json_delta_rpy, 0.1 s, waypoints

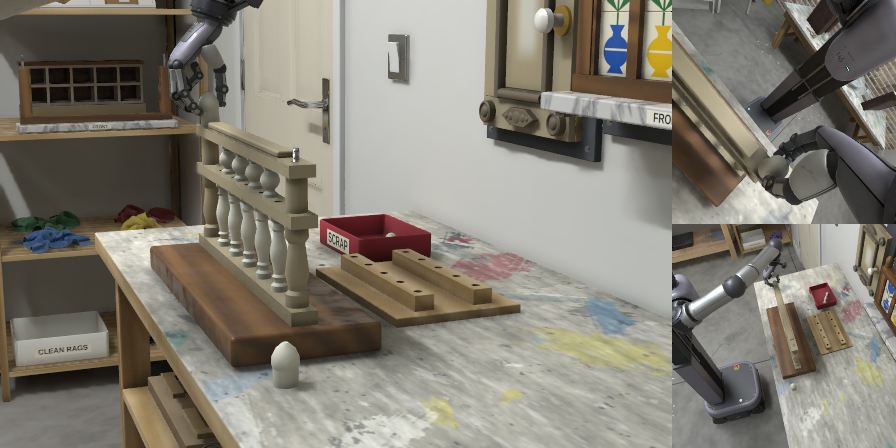R 511 35 241, 31 1 -95, -95 -2 -31, 21, tips 14 22 104, 20 56 105, 5 55 105, -9 36 47. Base. Camera 162 -1399 364, 35 92 -20, 94 -35 0

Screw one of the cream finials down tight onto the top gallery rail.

{"arm": {"position": {"x": 1.1, "y": 1.6, "z": -1.6}, "rotation": {"roll": 0.0, "pitch": 0.0, "yaw": -41.0}, "grip": 0.08, "thumb": {"thumb_x": 1.8, "thumb_y": 14.7, "thumb_z": -4.1}, "index": {"index_x": -1.5, "index_y": -10.1, "index_z": -3.0}, "middle": {"middle_x": 0.0, "middle_y": -5.5, "middle_z": -1.8}, "ring": {"ring_x": 0.0, "ring_y": 0.0, "ring_z": -0.1}}, "base": {"forward": 0.6, "left": 0.1, "turn_left": 0.0}}
